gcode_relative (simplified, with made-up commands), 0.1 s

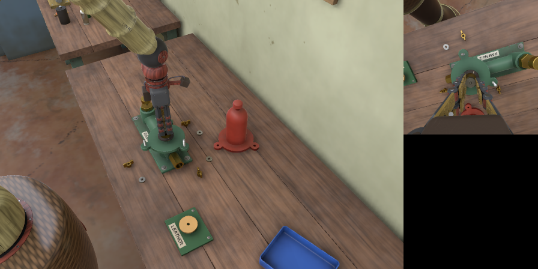R 576 32 133, 0 0 -100, 56 83 0, 24. Camera 100 -603 902, 49 48 -72, 67 -74 -3

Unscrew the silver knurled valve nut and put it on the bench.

G91 G1 X0.0 Y0.0 Z0.0 A0.0 B0.0 C5.5 S34.8
